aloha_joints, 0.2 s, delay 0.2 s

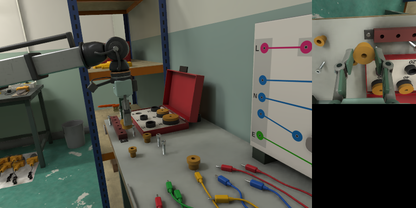R joints 16 97 123 125 0 -97 -15, 725 -194 84, 0 0 -100, 1 100 0, 40. Torso joints 524. Camera 611 -871 310, 30 92 -26, 94 -33 -8
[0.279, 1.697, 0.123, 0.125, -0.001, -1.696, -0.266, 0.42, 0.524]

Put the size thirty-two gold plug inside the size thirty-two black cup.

[0.123, 1.716, 0.152, 0.155, 0.003, -1.716, -0.110, 0.32, 0.524]
